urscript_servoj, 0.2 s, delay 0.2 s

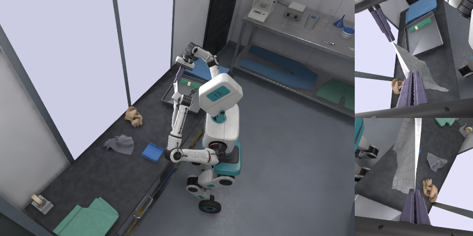R joints 141 62 -89 97 127 -102 -48, 391 -258 421, 31 38 -87, 93 5 35, 2. L joints 115 24 -53 102 112 -87 -19, 341 -47 444, 21 -64 -74, -87 22 -43, 3. Torso joints 252. Base. Camera 242 1048 1639, 6 -62 -78, -99 -16 6
servoj([2.4621, 1.0883, -1.5561, 1.6851, 2.2107, -1.7719, -0.8422]) # right
rq_move(251) # right
servoj([2.0027, 0.4189, -0.9276, 1.7740, 1.9503, -1.5217, -0.3299]) # left
rq_move(250) # left
set_torso([0.252])
set_base([0.000, 0.000, 0.0000])

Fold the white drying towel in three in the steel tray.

servoj([2.4608, 1.0855, -1.5563, 1.6826, 2.2095, -1.7716, -0.8429]) # right
rq_move(255) # right
servoj([2.0041, 0.4205, -0.9269, 1.7744, 1.9514, -1.5250, -0.3300]) # left
rq_move(255) # left
set_base([-0.007, 0.000, 0.1101])
